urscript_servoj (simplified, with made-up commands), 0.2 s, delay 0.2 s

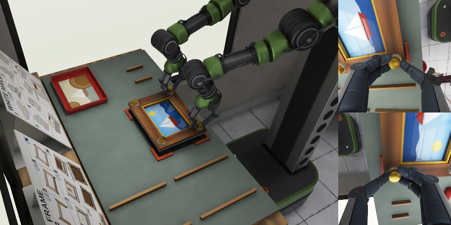R joints -8 38 40 1 -111 2, 618 -148 962, 12 0 -99, 99 10 12, 16, tips 0 -18 145, 12 14 146, -12 15 146. L joints -16 42 32 0 -107 -2, 617 67 963, 12 -5 -99, -95 30 -13, 16, tips 0 18 145, 12 -15 146, -12 -16 146. Torso joints 835. Base. Camera 1182 752 1886, -37 -60 -71, -87 49 5
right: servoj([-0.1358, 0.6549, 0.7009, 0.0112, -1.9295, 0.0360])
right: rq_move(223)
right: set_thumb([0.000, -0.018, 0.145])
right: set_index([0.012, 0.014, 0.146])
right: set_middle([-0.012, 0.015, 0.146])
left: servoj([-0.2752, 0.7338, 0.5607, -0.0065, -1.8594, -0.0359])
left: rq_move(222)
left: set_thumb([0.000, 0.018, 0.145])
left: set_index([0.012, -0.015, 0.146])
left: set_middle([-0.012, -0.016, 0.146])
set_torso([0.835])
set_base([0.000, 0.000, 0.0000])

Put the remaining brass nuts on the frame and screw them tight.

right: servoj([-0.0637, 0.5565, 0.8692, 0.5138, -1.6999, 1.0899])
right: rq_move(253)
right: set_thumb([0.000, -0.010, 0.143])
right: set_index([0.012, 0.011, 0.146])
right: set_middle([-0.012, 0.009, 0.144])
left: servoj([-0.3388, 0.6271, 0.7510, -0.5086, -1.6559, -1.0692])
left: rq_move(252)
left: set_thumb([0.000, 0.010, 0.142])
left: set_index([0.012, -0.011, 0.144])
left: set_middle([-0.012, -0.011, 0.145])
set_base([0.000, 0.000, -0.0004])
